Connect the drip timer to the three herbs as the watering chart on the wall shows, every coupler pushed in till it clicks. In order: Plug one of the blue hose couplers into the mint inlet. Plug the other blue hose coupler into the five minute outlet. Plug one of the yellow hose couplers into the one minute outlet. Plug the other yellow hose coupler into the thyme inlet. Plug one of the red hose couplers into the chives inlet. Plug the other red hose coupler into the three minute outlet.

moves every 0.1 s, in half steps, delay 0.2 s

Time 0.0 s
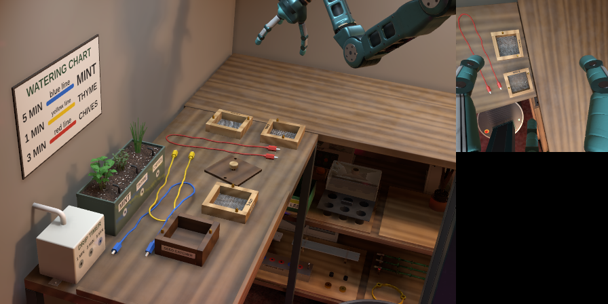C530 R553670735480592534586500551148t500416653i573542653m427542653e606656678

hold
R496506502500490498500t500506500i495497500m505497500
R489514507499476494500t500512500i490494500m510494500
R479532512501462492500t500511500i490494500m510494500
R469552513505452490500t500509500i491495500m509495500
R465564509509446489500t500506500i491495500m509495500
R464568503513442487500t500505500i491495500m509495500
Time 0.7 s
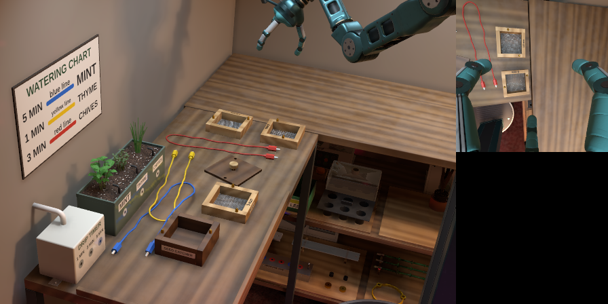C530 R548677737477593530569494572126t500428653i562536653m438536653e603651681

R468568497517442486500t500505500i491495500m509495500
R471564490519442488500t500507500i491495500m509495500
R473562486519440488500t500508500i491495500m509495500
R476556482519442486500t500508500i490494500m510494500
R480552476519442486500t500508500i490494500m510494500
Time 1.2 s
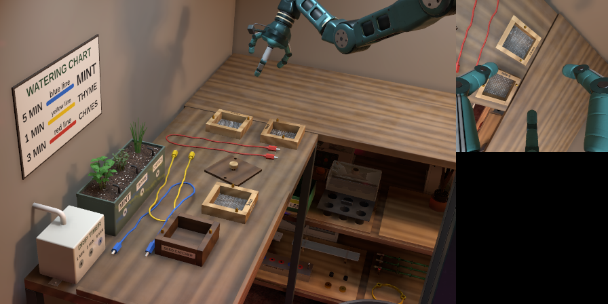C530 R540695736472591529520476595098t500439653i548528653m452528653e596646682

R481548472521442486500t500508500i490494500m510494500
R485544467521442486500t500508500i490494500m510494500
R489540463521442484500t500508500i489494500m511494500
R491536461521444484500t500511500i489494500m511494500
R492532459523444484500t500512500i489493500m511493500
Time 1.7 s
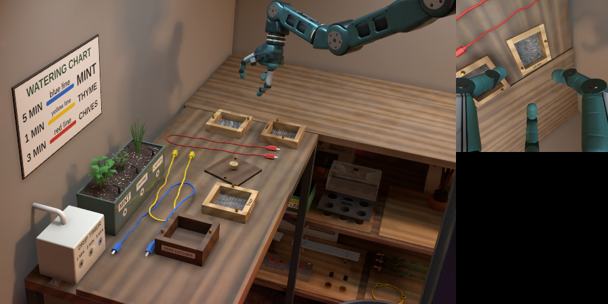C530 R535708728468590530464460584067t500451653i534519653m466519653e591648676

R494532456523444484500t500513500i489493500m511493500
R496528454521444484500t500513499i494497499m506497499
R498526450521444484500t500513499i494497499m506497499
R500524450523444484500t500513500
R501520448523444482500t500502499i495497498m505497498
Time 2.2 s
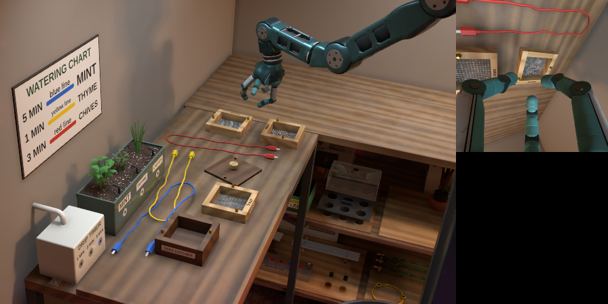C530 R534716716465589530422455543035t500470652i521512652m479512652e590657663

R503518446521444482500t500507497i486492494m514492494
R503516446521444484500t500503500i500500501m500500501
R505516445523444484500t500508498i495497498m506497498
R505514445523444482500t500498502i506504503m494504503
R507512443521444482500t500501500i501500500m499500500
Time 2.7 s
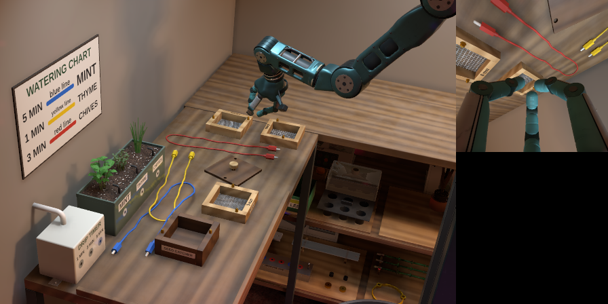C530 R534721703464588529407464493017t500479651i513507650m487507650e594666651

R507510443521446482500t500498502i505503502m495503502
R507510443521444482500
R507510445519444484500
R507510445519444484500
R507508447519444484500
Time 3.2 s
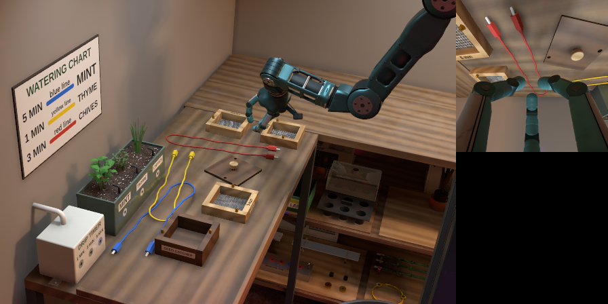C530 R536724685463589527424488436023t500479653i517510652m483510652e606676635

R507508447519442484500
R508508449519442484500
R508508451517442484500
R506510451517442484500
R506510453515442487500
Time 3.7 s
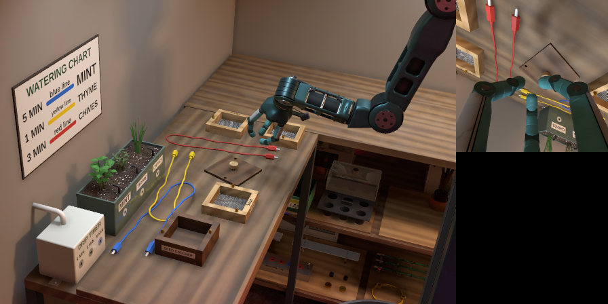C530 R538726671464591522469511405024t500479653i518510652m483510652e618680628

R504510457515442487500
R502512460513442487500
R503514464513442487500
R501512470511444489500
R500512474509450491500
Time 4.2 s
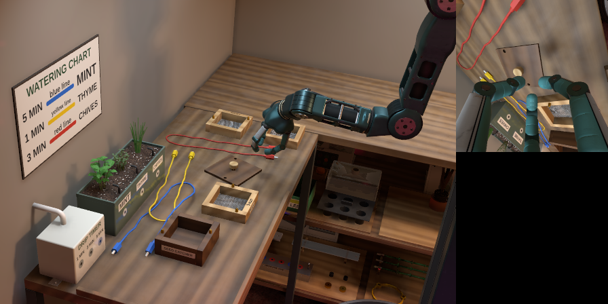C530 R539729660466593516520524405024t500479653i518510652m483510652e627682625

R498512480507458493500
R499508488506472495500
R500504496
hold
hold
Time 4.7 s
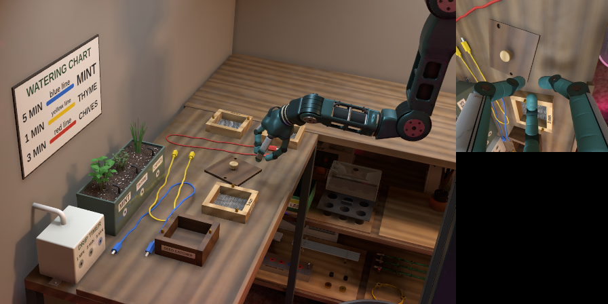C530 R539732655467594511555528422024t500479653i518510652m483510652e633682624

hold
B503500503
B510500512
B521500524
B532501535
B541502546
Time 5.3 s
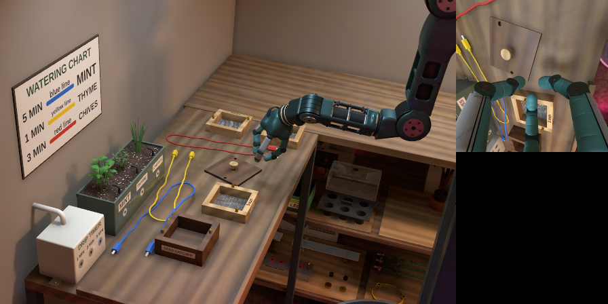C530 R536731653467594510557528423024t500479653i518510652m483510652e629682625

R492504498 B549502555
B556503561
B560504567
B564504572
B566504572
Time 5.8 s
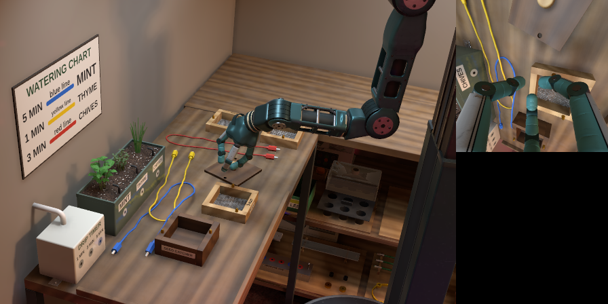C530 R506732633466594503571528435024t500479653i518510652m483510652e601682624

B566505572
B565505572
B562504567
B557504561
B550503555
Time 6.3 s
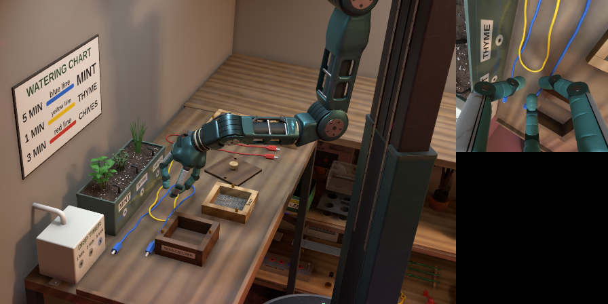C530 R475732600466594494585528455024t500479653i518510652m483510652e572682617

B543502546
B533502535
B524501526
B514501514
R504498505
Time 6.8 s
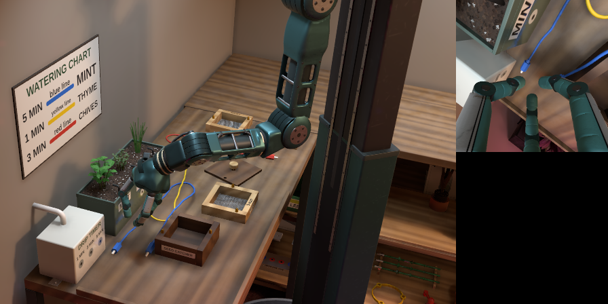C530 R456732569468594488592528473024t500479653i518510652m483510652e548682605

hold
hold
hold
hold
hold
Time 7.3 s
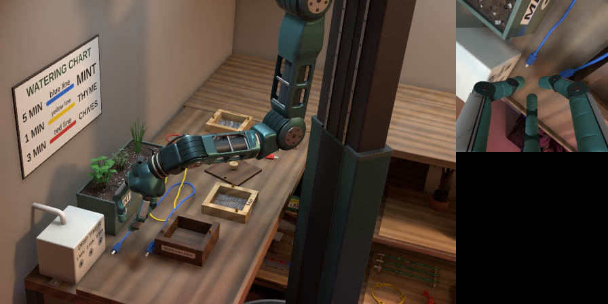C530 R455732566468594487593528475024t500479653i518510652m483510652e546682603

R498500499
hold
hold
hold
R486518512510504492500
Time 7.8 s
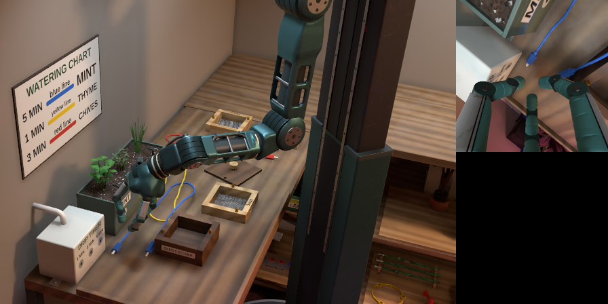C530 R454732566468594487593528475024t500479653i518510652m483510652e546682603

R470538525519510487500
R465544529523512484500
R469540527522510483500
R480524518514506490500
hold
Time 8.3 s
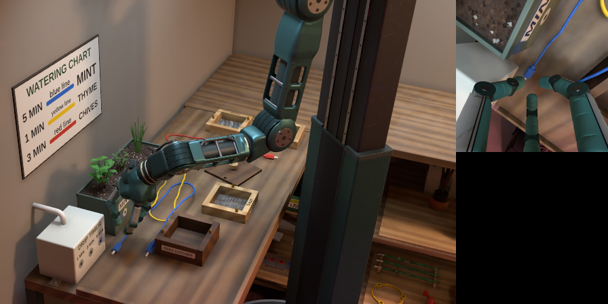C530 R450738571475597500593523473024t500479653i518510652m483510652e538681599

hold
R503498500500500500500
hold
R501500498500498500500t500497500i503502501m497502501
R511496495506488502500t500492500i507504501m492504501
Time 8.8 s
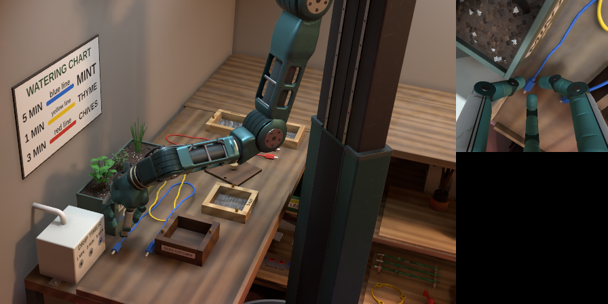C530 R448741573480598506594521472024t500479653i518510652m483510652e533680596

R525490493510474502500t500487500i512507500m488507500
R530488492515468503500t500489500m489506500
R533492491515466503500t500493500
R531496490515466503500
R531500490515466503500
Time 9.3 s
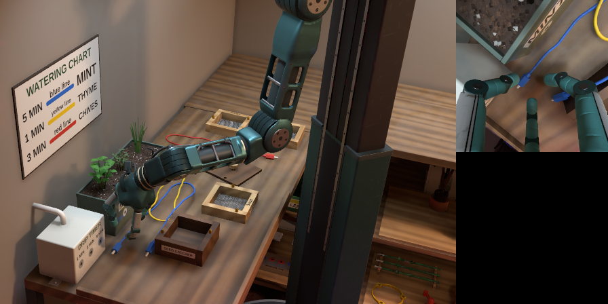C530 R452740572477597510596524488047t500468653i527516652m473516653e538681598

R531504490515466503500
R531508490515466503500
R531510490515468503500
R527510492513472502500
R516508494507482500500
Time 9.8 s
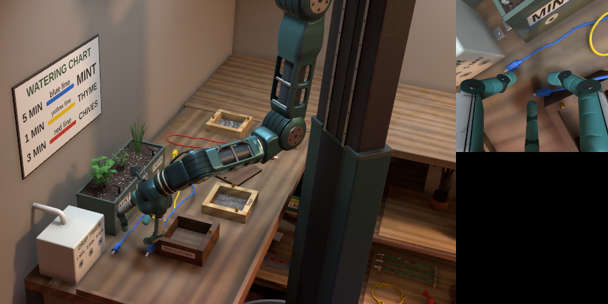C530 R460740569470594516594526524053t500465653i530517652m469518653e547682604

hold
hold
R499500502
R502502501
R503514500
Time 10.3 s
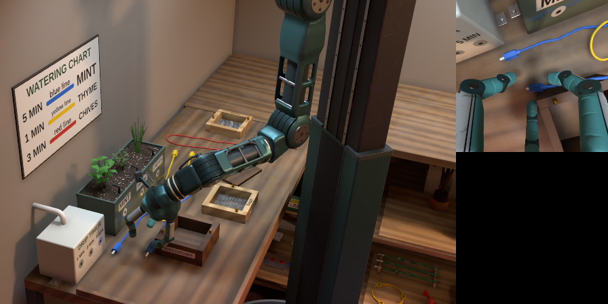C530 R464742568467593517589525538053t500465653i530517652m469518653e550682606

R503526500
R500528500
R498526499
R500522500
R500514500
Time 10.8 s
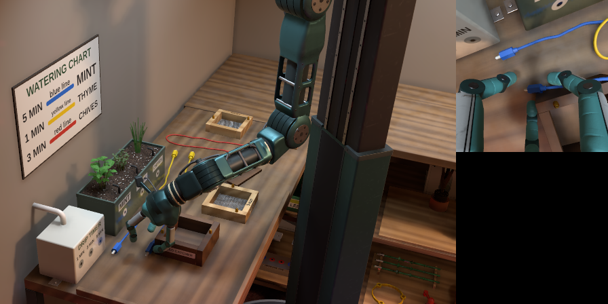C530 R464747568467593517589525538053t500465653i530517652m469518653e549682605

hold
R497502500
R489500505
R479500509
R475500512
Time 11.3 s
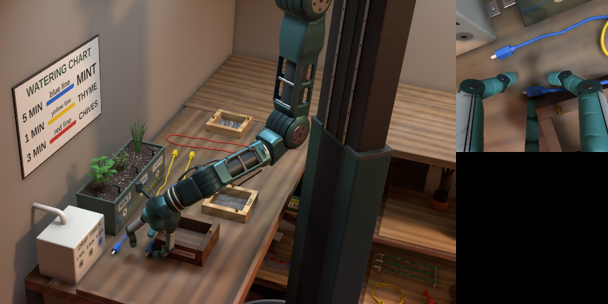C530 R464750568467593517589525538053t500465653i530517652m469518653e548682605

R475500514502500501500
R475500514
R476500513
R476498513
R478498511
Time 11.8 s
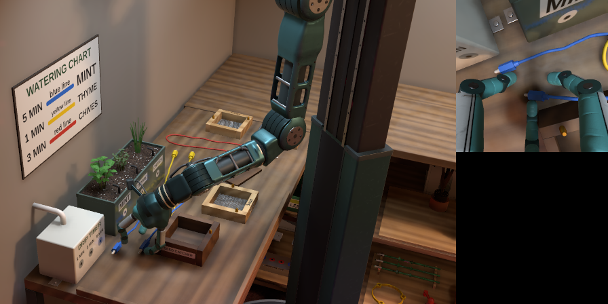C530 R457750572467593518589525538053t500465653i530517652m469518653e545682603

R485500507
R494498501
R501484496
R503470492t500504500i498499500m503498500
R505464496497502500500t500509500i493496500m508495500
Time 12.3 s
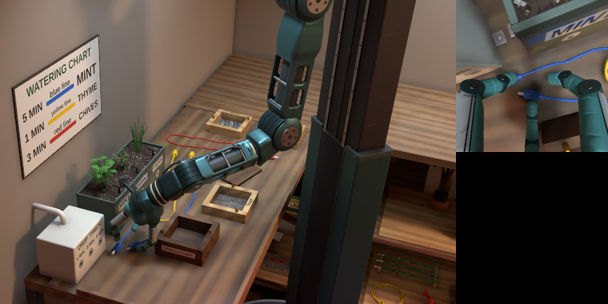C530 R453749573467593518589525538053t500465653i530517652m469518653e543682602

R505462503496508499500t500513500i490494500m511494500
R507468507490520498500t500508500i490494500m510494500
R509476509486528495500t500506500i496498500m505497500
R509482509482534495500t500501500i498499500
R509486509479538495500t500507497i493496497m508496496
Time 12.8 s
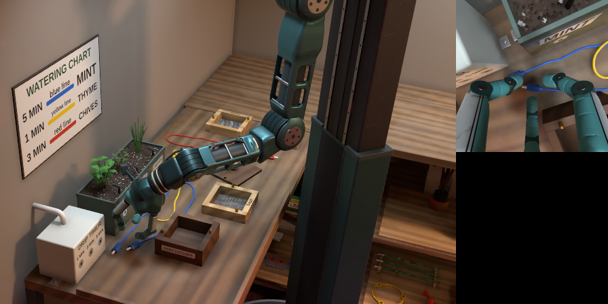C530 R455740574469594515593526527030t500477653i520512652m480512653e545682603

R509490509480540493500t500501500i498499500m502499500
R509492509482540495500t500505498i495497498m506496497
R507494507482540495500t500509497i490494495m511494495
R507496507479540495500t500499501i501501501m498501501
R507496507479538495500
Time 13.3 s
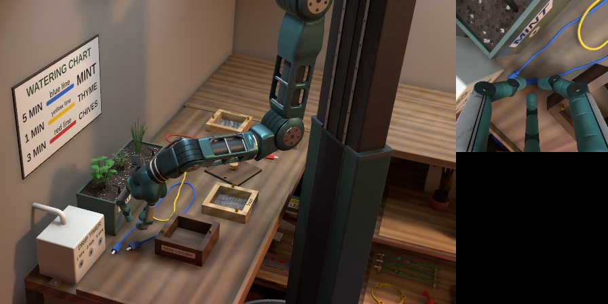C530 R458737576478597507597523488018t500482651i516509651m486508651e544682603

R509498509482538495500
R507502507483534496500
R505504506486528495500t500499500
R503504502492516497500
hold
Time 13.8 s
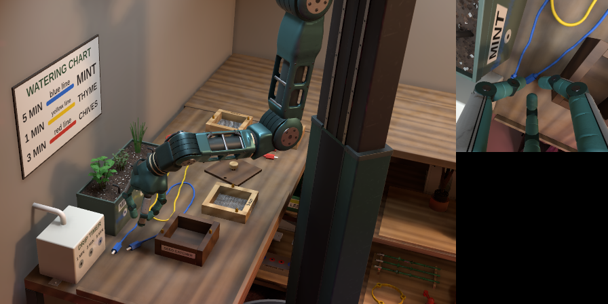C530 R460737577483598496587513452023t500480653i517510652m483510652e543682602

hold
hold
R501508498512492496500
R503518495523486492500
R503522495529484491500
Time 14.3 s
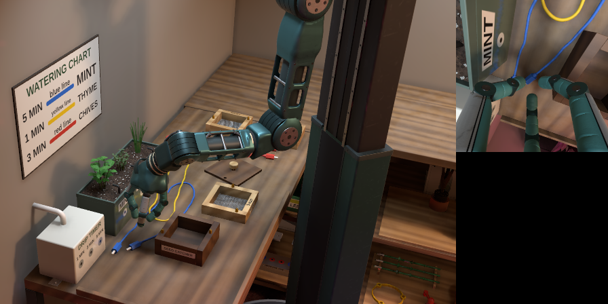C530 R460738577484599497586512450023t500480653i518510652m483510652e542682602

R503524495529484491500
R503526495529482491500
R502526497529482491500
R502526497529484491500
R502528497526486491500
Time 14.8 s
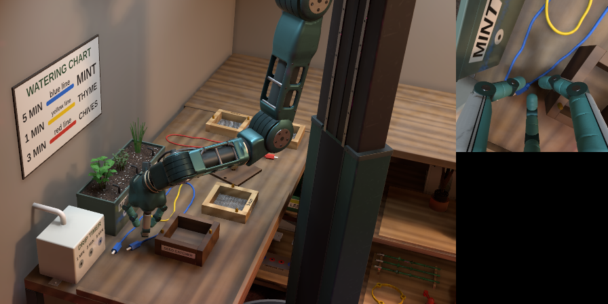C530 R461744577491598520593515467023t500480653i518510652m483510652e537681597

R500526497516490494500
R498522499
R500516500
R500510500
R500506500
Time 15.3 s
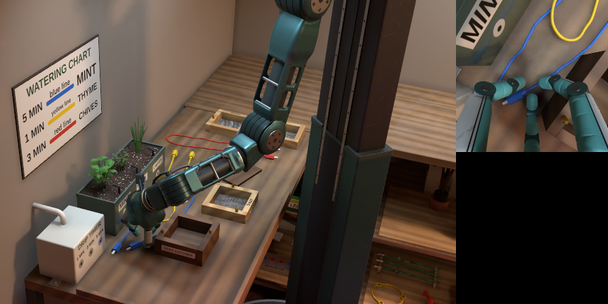C530 R461750577494594534596515477023t500480653i518510652m483510652e532680592

R499502502
R492500504
R484500508
R479500512
R481500513
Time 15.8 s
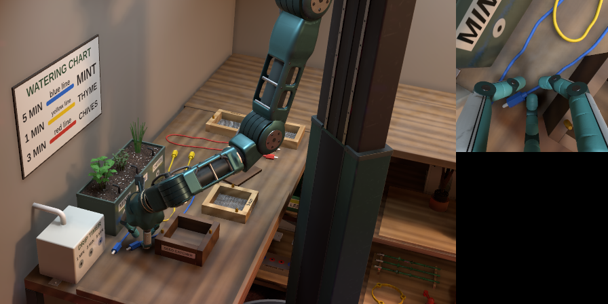C530 R460751578494594534596515477023t500480653i518510652m483510652e531679592

R490500508
R496498502
R501486498
R505474496499502502500
R507474497488506506500
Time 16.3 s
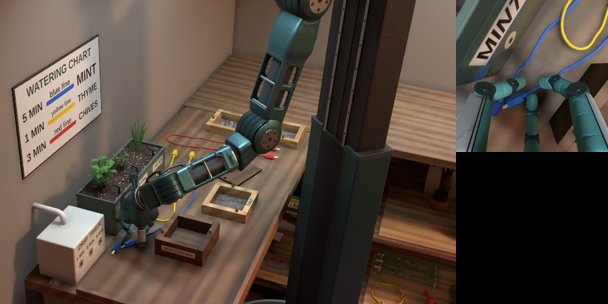C530 R457751580494594534596514477023t500480653i518510652m483510652e529679592

R506478502479510512500
R505480503474512516500
R503480502474512516500
R504480501474512516500
R504480501474512516500
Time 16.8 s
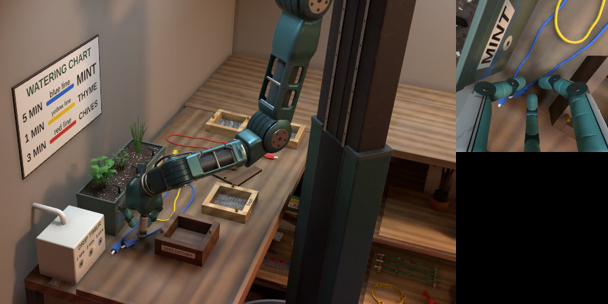C530 R458744579485597517592520466023t500480653i518510652m483510652e538681598

R504480501474512516500
R504482501475512514500
R504482501475512514500
R506482502475512514500
R503490502486508510500
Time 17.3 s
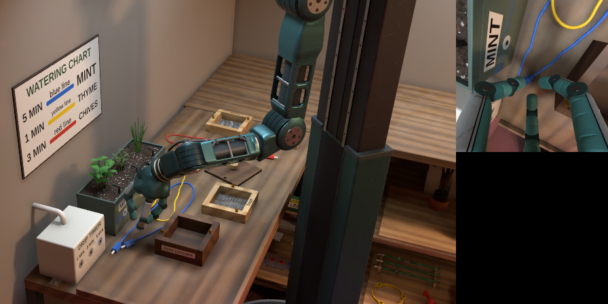C530 R459739578473596498585522452023t500480653i518510652m483510652e546682603

R500498500495502504500
hold
R500500500
R500502500502500497500
R497512498504506488500
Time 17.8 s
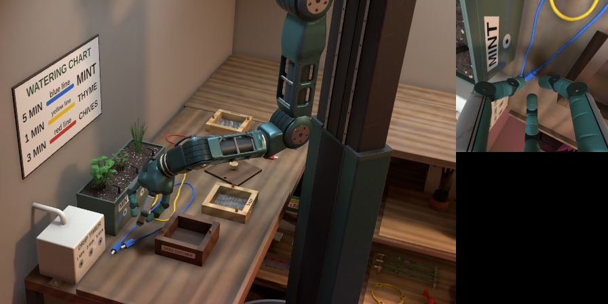C530 R459737578467594490581522446023t500480653i518510652m483510652e550682606

R493524495506512477500
R493534495506514470500
R493538495507514469500
R494538498507514469500
R496536499505514472500
